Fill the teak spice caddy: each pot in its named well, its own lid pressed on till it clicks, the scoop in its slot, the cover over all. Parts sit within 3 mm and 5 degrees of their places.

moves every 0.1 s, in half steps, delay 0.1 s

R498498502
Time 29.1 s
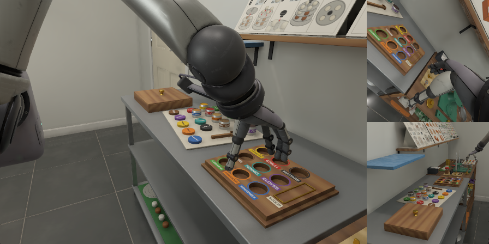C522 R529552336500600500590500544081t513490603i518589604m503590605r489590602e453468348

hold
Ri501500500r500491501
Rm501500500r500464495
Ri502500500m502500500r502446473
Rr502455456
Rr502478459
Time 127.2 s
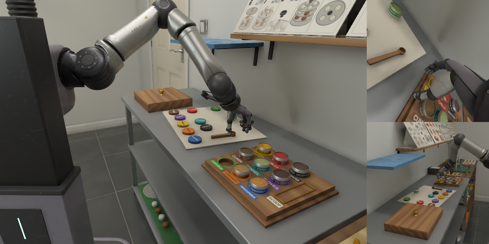C522 R548584438500600500589500545057t512504604i520574605m505574605r492533556e483490456

R522500649500490500500
R519498647502490500500
R519498647502490500500
R519498647502490498500
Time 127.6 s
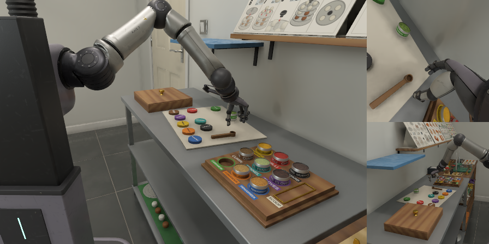C522 R552584461499600500587501550057t512504604i520574605m505574605r492533556e479491462

R519498647500490498500
R521498647500492498500
R521500645500492500500
R519504633502492500500
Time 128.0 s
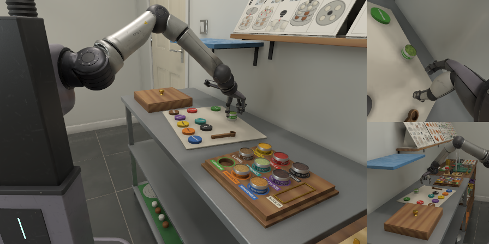C522 R556584485500600499584500554057t512504604i520574605m505574605r492533556e477498469

R514510615502492500500
R510520584
R505528554
R501524528
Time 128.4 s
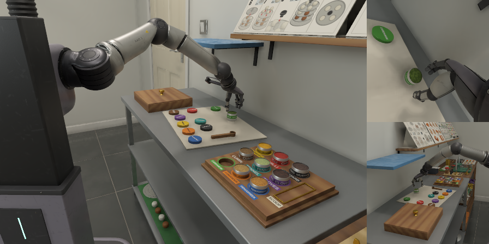C522 R558586502500600500582500557057t512504604i520574605m505574605r492533556e477507475

hold
hold
hold
hold
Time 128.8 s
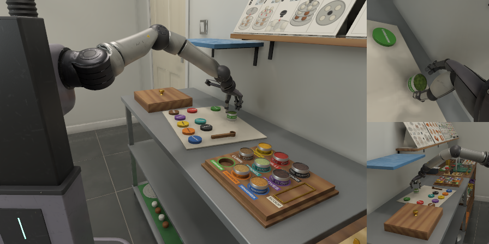C522 R558589505500600500582500558057t512504604i520574605m505574605r492533556e477509475

hold
hold
R498498496
hold
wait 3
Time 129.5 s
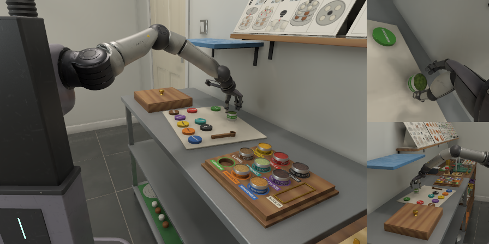C522 R558589504500600500582500557057t512504604i520574605m505574605r492533556e477509475

R500508498
R500520498
R500526498
R500526500
hold
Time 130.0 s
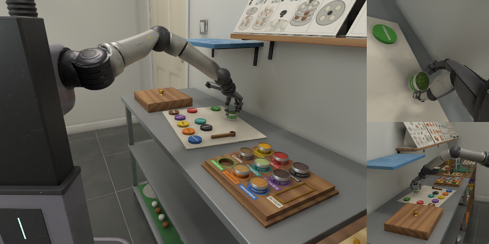C522 R559593504500600500582500557057t512504604i520574605m505574605r492533556e478511475

R498508500
hold
hold
hold
Rt501506500i500495500m500495500
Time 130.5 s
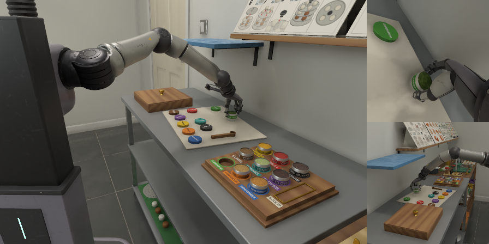C522 R559594504500600500582500558057t512504604i520574605m505574605r492533556e479512475

hold
Rm500495500
Rt500505500i500495500m500495500
Rt500505500i500495500m500495500
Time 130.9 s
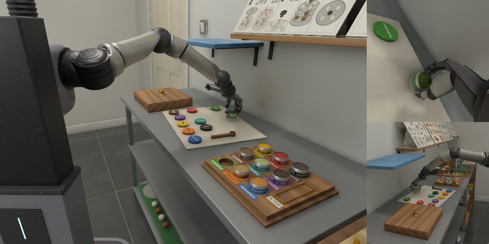C522 R559594504500600500582500557046t513510604i520569605m505569605r492533556e479512475

Rt500503500i499498500m500499500
Rt500510499i499496499m500496499r500500498
Rt501518497i499492499m500492498
Rt501521496i499490499m500490498r500500497
Rt502521495i499488498m499489497
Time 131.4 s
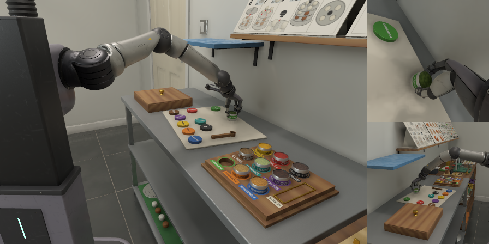C522 R559594504500600500582500558040t513514604i520566605m506566605r492534554e479512475

R498488496m499488497r500500498
R496474492t501520496i499489498m500489498r500500498e496480496
R493462474500504500500t501518497i499490499m500490498r500500498e494462490
R485458451500508500500t501516497i499492499m500492498r500500498e491444484
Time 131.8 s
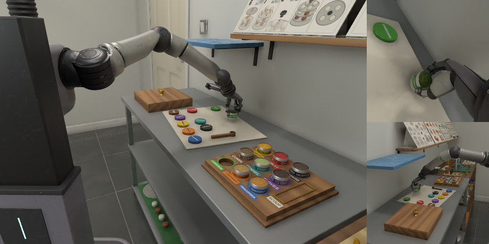C522 R559592503500600500582500557039t513514604i520565605m505566605r492534551e478509475

R478460419500514500500t501512498i500494499m500494499r500500498e491430474
R470468391500518500500t500509499i500496499m500496499r500500498e492422464
R465474370500522500500t500507500i500497500m500497500r500501498e494422456
R461478358498524500500t500506500
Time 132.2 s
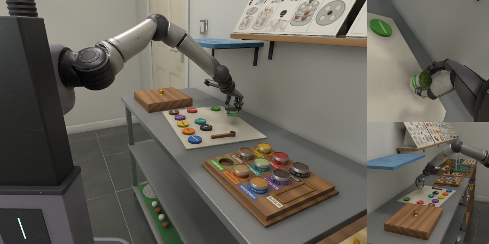C522 R555586489500600501587500550041t513513605i520565605m505566605r492534549e477498470

R461480354498526500500t500510499i499496500m500496499
R459482354498526500500t501511498i499495499m500495498r500501499
R461484354500526500500i499494499m500494498
R460484352500526500500m500494499
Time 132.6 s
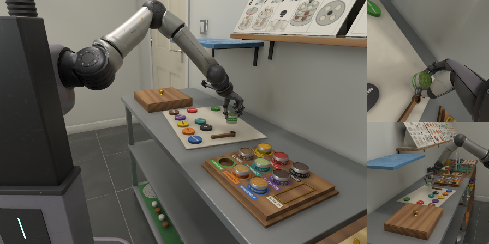C522 R549583466500600500593500537040t513513605i520566605m505566605r492535548e475489465

R461484354498526500500t501513498i500493499m500493499r499501499
R461482354496526500500t501516497i500492499m500492499
R461484356492526498500
R461484356492526498500
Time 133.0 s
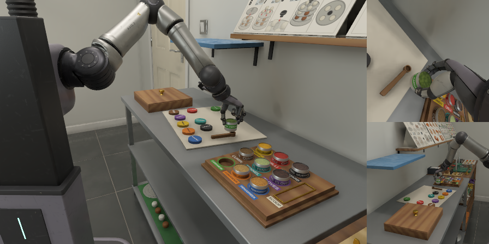C522 R543581443500600499597500524040t513513604i521565605m505566605r491536547e474487462

R461486356490526499500t501514498i499493499m500493498e515506489
R461488356490526499500t500512498i499494499m500494498
R461500360490524499500t500511499i499495500m500494499
R463520370490524501500t500510499m500495499
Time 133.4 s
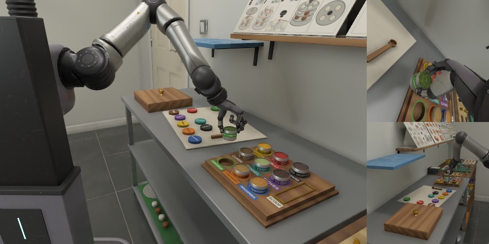C522 R538580420501600494599500510040t513513604i520565605m506566605r491536547e478488460

R471536393490520501500
R480546425490514501500t501510499
R486540457492508498500i499496499
R491526480t501509499
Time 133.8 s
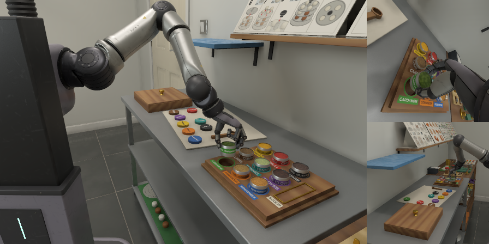C522 R534586406500599489600500501040t512513605i520565606m506566605r491536547e485494457

Rt501508499m500496499r500500501
Rt501510499m500495499
Rt501512498i500494499m499494498
Rt501514498
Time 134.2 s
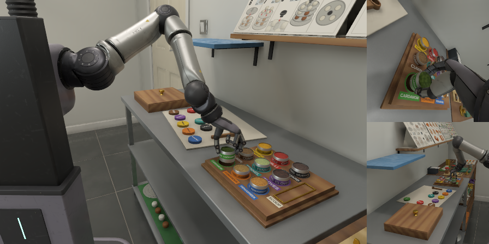C522 R534588405500599488600500501040t513513605i520565605m505566605r491536547e486495457

hold
Rm500494499r500500499
Ri499494500
R500498502m500493499
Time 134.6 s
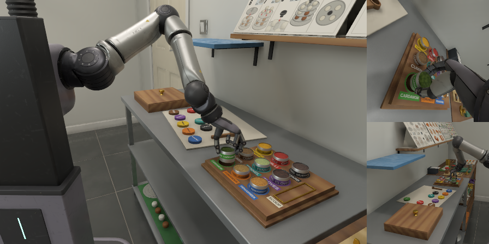C522 R534588405500599488600500501040t513513605i520565605m505566605r491536547e486495457

R500498504t500514498
Rt500513498m500493499
R498498502t500511498m500494499
Rt500510499i500495499m500495499
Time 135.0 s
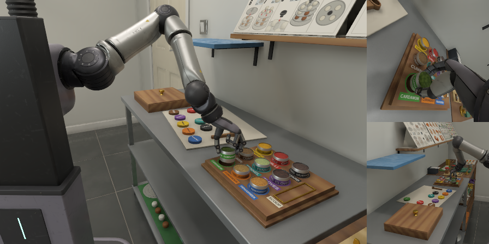C522 R534588405500599488600500501040t513513605i520565606m505566605r491536547e486495457

Rt500508499i500496499m500496499
Rr500500501
hold
R496502500t501510499i499495500m500495499
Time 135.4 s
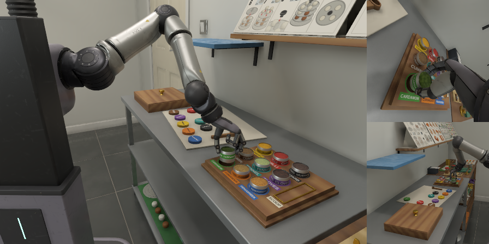C522 R534588405500599488600500501041t512513605i520565605m505566605r491536547e486495457

R496504500t501512498m500494498
R496508500i499494499
R496510502m500494499
R496512506t500511498r500500499
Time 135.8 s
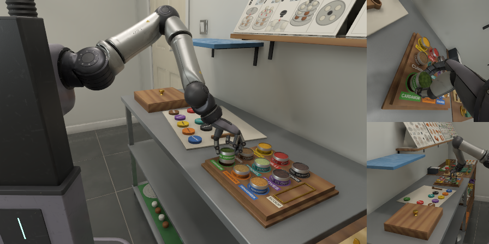C522 R533589405500599488600500501040t513513604i520565605m505566605r491536548e486496457

R498512508t500512498
R498514502508500500500t501513498
R498516496514500499500t501514498m500493499
R498518492520500501500
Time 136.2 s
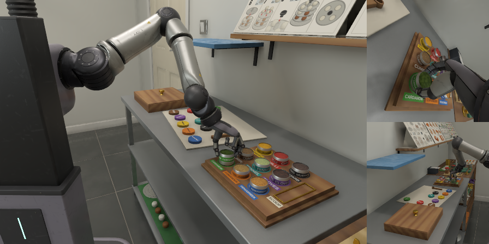C522 R533591406500600491600500501040t512513604i520565605m505566605r491536547e488497456

R498518492518500501500
R498512494514500499500
Rt501512498m500494498
hold
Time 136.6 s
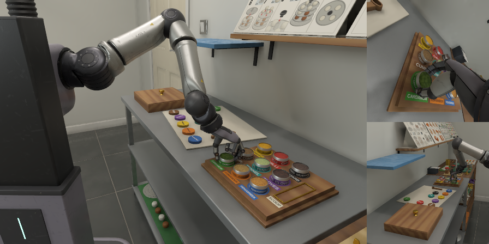C522 R533594405500600499600500501040t512513604i520565605m505566605r491536547e491498451

Rt501511499i500495500
Rt501512499i500494500
Rt501514498m500493499
Rt500511498i499495499m500495499
Rt500504500i500498500m500498500
R500498502t500499500i500501500m500501500
Rt500498500i500502500m500502500
R498494502t500497500i500504500m500503500
R498480502t500496500i500505500m500504500
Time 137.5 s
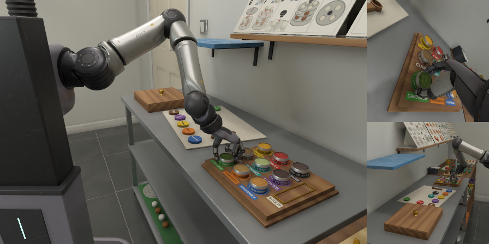C522 R533594405500600500600500501044t512511605i520567606m505568605r491536547e491498451

R496464504t500491500i500509500m500509500r500499504
R493450514500494500500
R485446529500488500500r500500505
R477458557500478500500r501499505
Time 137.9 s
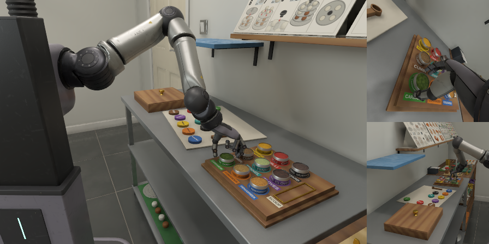C522 R533588406500600500600500502060t512503605i520576606m505576605r491535550e487494454

R466474584500468500500
R457492606500458502500r500499503
R452502621500452502500
R448508629500450502500
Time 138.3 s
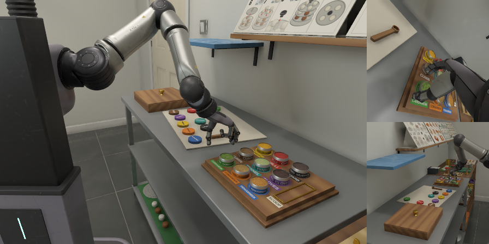C522 R528585419500600500598500519062t512502605i520576606m505577605r492534554e480490460

R447510631502448500500r500500501
R447510631502448500500
R447510631500448500500
R447510631500448500500
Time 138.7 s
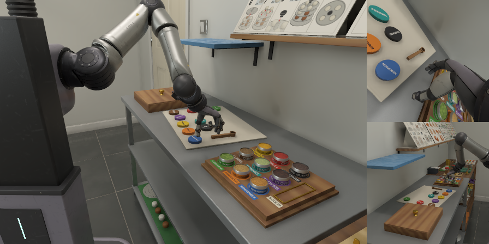C522 R520586439500600500589500546062t512502604i520576606m505577605r491534555e470488467

R447510631500448500500
R447510631500448500500
R447510631502450500500
R447510631502450500500
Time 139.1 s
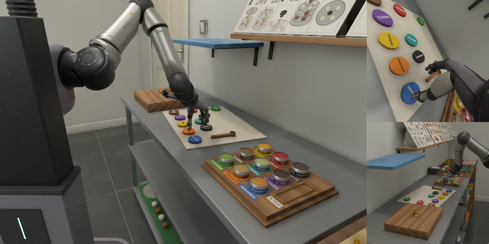C522 R512588460500600499573500569062t512502604i520576606m505577605r491534556e461486472

R446510629502450500500e449504527
R450514619500452500500e457510526
R455520602500458502500e469516526
R468528576500470502500
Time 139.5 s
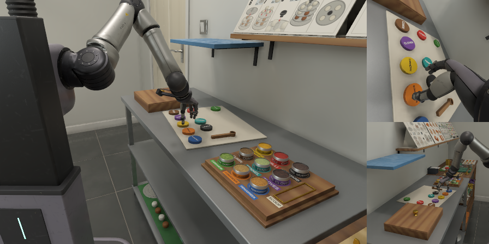C522 R504590480500600500552500585062t512502604i520576606m505577605r491534556e453487477

R478534549502480500500
R489528527502490500500
hold
hold
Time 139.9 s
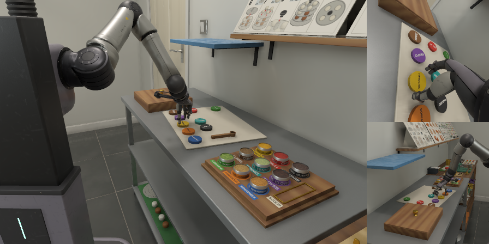C522 R501595488500600500542500591062t512502604i520576606m505577605r491534556e453491479

hold
R498498498
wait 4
R498498498
hold
hold
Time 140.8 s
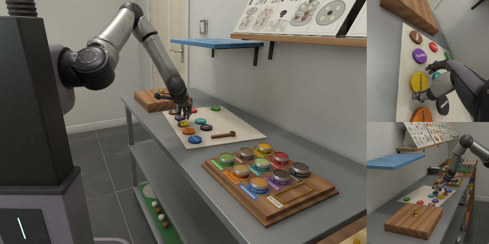C522 R501595488500600500542500591062t512502604i520576606m505577605r491534556e454491479

R500506498
R500512498
R500518498
R500516500
R498512500
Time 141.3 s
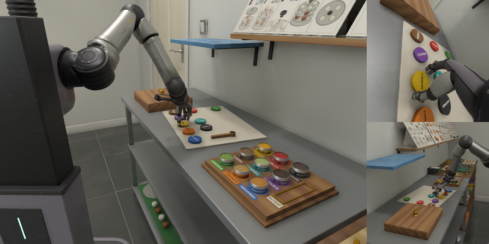C522 R501598488500600500542500591062t512502604i520576606m505577605r491534556e455493480

hold
hold
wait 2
Rt500505500i500496500m500495500
hold
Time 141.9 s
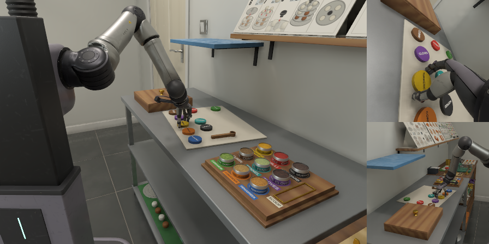C522 R501599488500600500542500591061t512502605i520576606m505576605r491534556e455494481

Rt500505500m500495500
Rt500505500i500496500m500495500
Rt500504500i500496500m500495500
Rt500504500i500496500
Rt500507500i499498500r500500499
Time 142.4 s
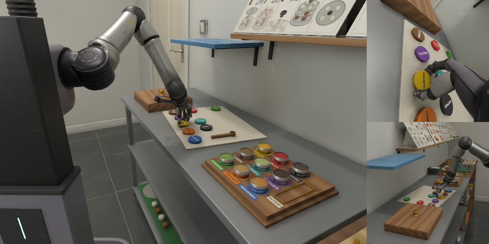C522 R501599488500600500542500591049t513508605i520570606m505569605r491534556e455494481

Rt501515499i499495500m500494499r500500497
Rt501522497i499491499m500490498
hold
R500488498t501522496i499488499m500488497r500500498
R504472494500502500500r500500498
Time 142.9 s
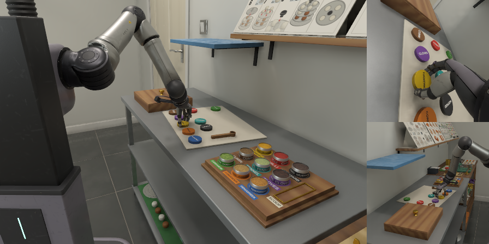C522 R501599488500600500542500591047t512511605i520570605m505569605r491534553e455494480

R517456481500506500500t502521496r500500498
R536448462500514500500t501520497i499490499m500489498r500500498
R561450439500522500500t501518497m500490498r500500498
R582462418500532500500t501516497i499492499m500491498r500501498
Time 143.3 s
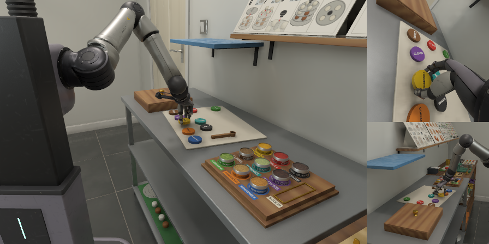C522 R504592485500600500546500589046t513510605i521569606m505569605r491534550e456489477

R597472403500538500500t501514498i499493499m500492498r500501498
R605480395500540500500t501512499i499494500m501493499r500501498
R609484390498540500500m501494499
R610484388498540498500t501512499i499495500r500501499
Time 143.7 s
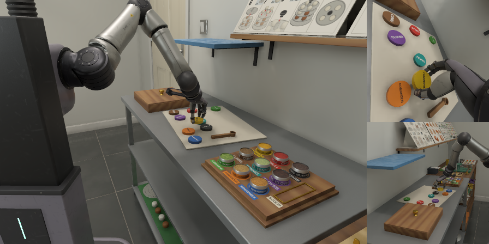C522 R520588470499600501562500578047t513509604i521569605m505569605r491535548e467488470

R610484388498542498500t501514498i498494499m500493499
R608484388500542498500t501516498i498492499m500492499
R609484390500542500500t501517498
R609484390500542500500
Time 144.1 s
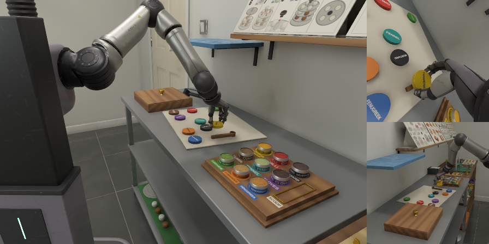C522 R537586453500600500578500563047t513510604i520569605m505569605r491536547e478491463

R609486390500542500500t501516498
R609488390498542498500
R605492395498540498500
R599498401498536498500t500515498i500493499
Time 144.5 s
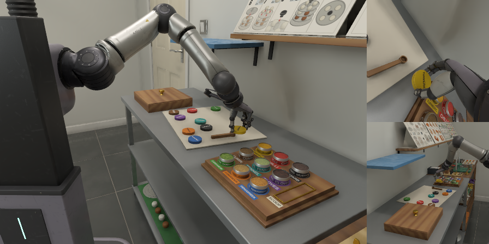C522 R555584436499600500590501543047t513510604i520569605m505568605r491536547e488497456

R580508420500530498500t500514498
R557520441500522498500
R534524464500514498500m500493499
Rt501513499i499494500
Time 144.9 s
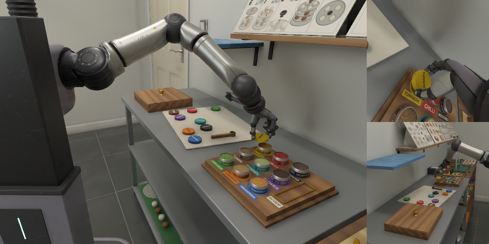C522 R568586423499600500596501529047t512509604i520569605m505568605r491536547e495504449

R506508494m500494499
Rt501512499i499495500
Rt501513499i499494500
hold
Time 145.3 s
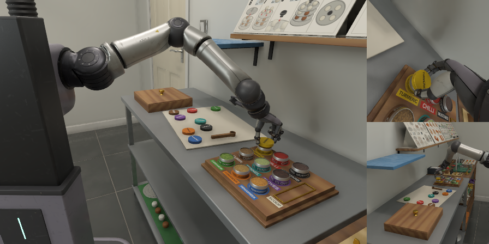C522 R569588422500600500596500527047t512509604i520569605m505568606r491536547e495505448

Rt501514498m500493498
hold
Rt501515498i499493499
R498498502m500492498
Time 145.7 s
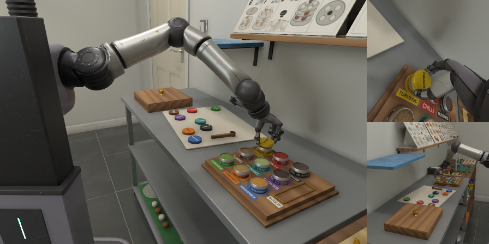C522 R569588422500600500596500527047t512510604i520570605m505568605r491536547e495505448

hold
hold
R496500500
R496504500
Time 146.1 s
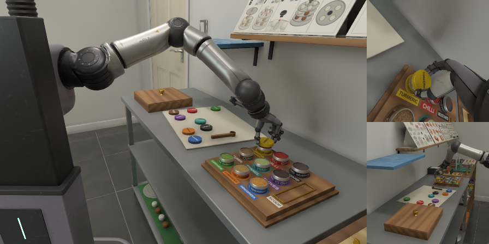C522 R569588422500600500596500527047t512510604i520569605m505568605r491536547e495505448

R496512498
R496518498t501514499m500493499
R498518500
R498514502
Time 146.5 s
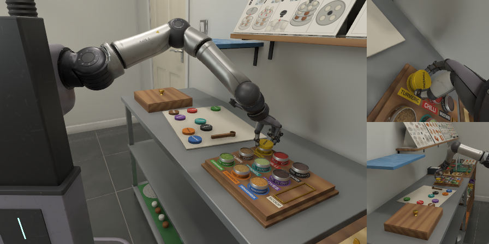C522 R569590421500600500596500527047t512509604i520569605m505568605r491536547e496506448

hold
Rt501516498
R498500500
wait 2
Rt501508499i500496500m500496499
R498498500t500499500i500499500m500499500
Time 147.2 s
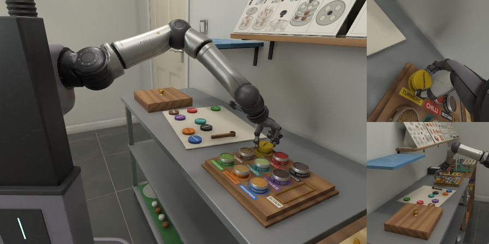C522 R569591421500600500596500527049t512508604i520570605m505569605r491536547e496506448

Rt500498500i500502500m500502500
R498494500t500498500i500503500m500503500
R496482502t500497500i500504500m500504500
R494466506t500494500i500506500m500506500r500499502
R487454517r500499504
R474452533500498500500t501497500m500504500r500499504
